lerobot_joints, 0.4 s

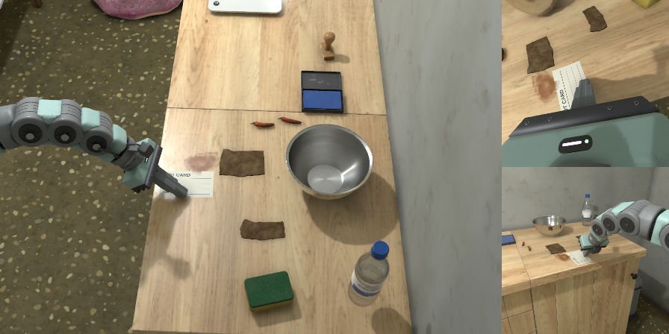R joints 66 -4 3 27 -12 -19 27, 218 -458 17, 4 -65 -76, -100 -5 0, 0. Torso joints 515. Base. Camera -468 -766 1187, 56 11 -82, 21 -98 1
{"j1.pos": 65.7, "j2.pos": -3.9, "j3.pos": 2.8, "j4.pos": 26.7, "j5.pos": -11.6, "j6.pos": -19.4, "j7.pos": 27.2, "grip.pos": 0, "t1.pos": 515.3, "forward.pos": 0.0, "left.pos": 0.0, "turn_left.pos": 0.0}

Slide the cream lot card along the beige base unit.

{"j1.pos": 67.1, "j2.pos": -3.7, "j3.pos": 3.7, "j4.pos": 26.6, "j5.pos": -9.5, "j6.pos": -19.4, "j7.pos": 26.6, "grip.pos": 0, "t1.pos": 515.2, "forward.pos": 0.0, "left.pos": 0.1, "turn_left.pos": 0.0}
